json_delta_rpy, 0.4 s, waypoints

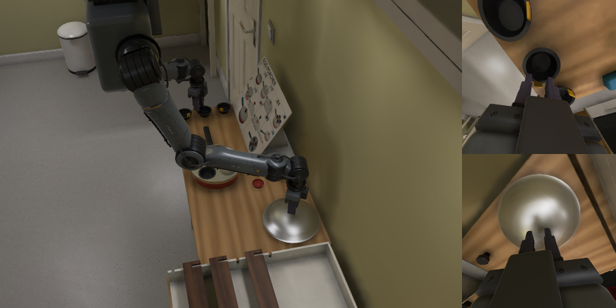R 504 -352 78, 0 0 -100, -51 -86 -1, 24. L 267 362 42, 0 0 -100, -65 -76 0, 30. Base. Camera 65 -1381 1428, 14 70 -70, 98 -21 -1

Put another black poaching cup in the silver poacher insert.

{"right": {"position": {"x": 0.2, "y": -0.1, "z": 0.2}}, "left": {"position": {"x": 0.0, "y": 0.0, "z": 2.0}, "grip": 0.12}, "base": {"forward": -0.1, "left": -0.2, "turn_left": 0.0}}
